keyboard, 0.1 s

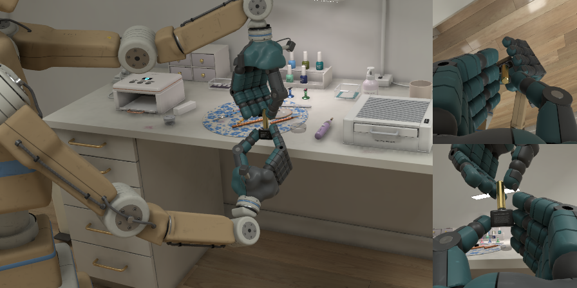R 82 629 1453, 33 -60 73, 92 5 -38, 31, tips 0 -34 180, 43 22 183, 14 22 183, -14 22 183, -43 22 183. L 79 542 1465, -1 100 -8, 62 -6 -78, 19, tips 0 24 181, 43 -20 183, 14 -20 183, -14 -20 183, -43 -20 183. Camera 719, -3 40 92, 100 9 0

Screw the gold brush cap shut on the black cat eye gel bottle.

R> x15 middle 0 1 1 L> q8 j1
